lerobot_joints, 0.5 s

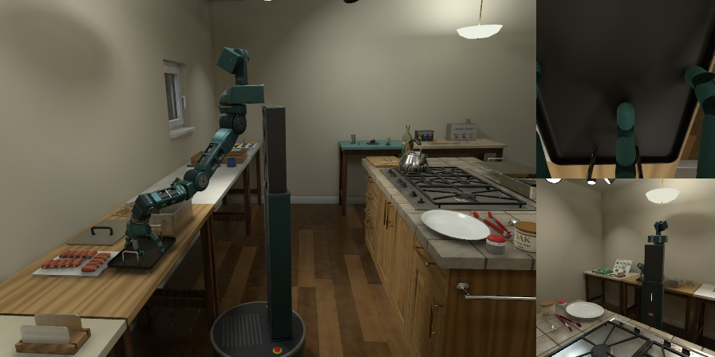R joints -47 43 47 -40 -88 -92, 488 333 36, -1 0 -100, -76 65 1, 109, tips 0 -102 144, 70 41 153, 5 -3 141. Torso joints 754. Base. Camera 114 1749 685, -11 -96 -24, -99 12 -3
{"j1.pos": -46.8, "j2.pos": 43.1, "j3.pos": 46.7, "j4.pos": -39.6, "j5.pos": -88.5, "j6.pos": -92.1, "grip.pos": 74, "thumb_x.pos": 0.0, "thumb_y.pos": -101.8, "thumb_z.pos": 143.5, "index_x.pos": 70.3, "index_y.pos": 40.6, "index_z.pos": 153.4, "middle_x.pos": 4.8, "middle_y.pos": -2.8, "middle_z.pos": 141.0, "t1.pos": 754.2, "forward.pos": 0.0, "left.pos": 0.0, "turn_left.pos": 0.0}

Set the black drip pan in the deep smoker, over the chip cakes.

{"j1.pos": -47.0, "j2.pos": 42.1, "j3.pos": 60.0, "j4.pos": -40.5, "j5.pos": -97.6, "j6.pos": -99.4, "grip.pos": 91, "thumb_x.pos": 0.0, "thumb_y.pos": -120.1, "thumb_z.pos": 128.5, "index_x.pos": 89.6, "index_y.pos": 51.9, "index_z.pos": 142.6, "middle_x.pos": 4.5, "middle_y.pos": -2.6, "middle_z.pos": 141.3, "t1.pos": 754.2, "forward.pos": 0.1, "left.pos": 0.0, "turn_left.pos": 0.0}
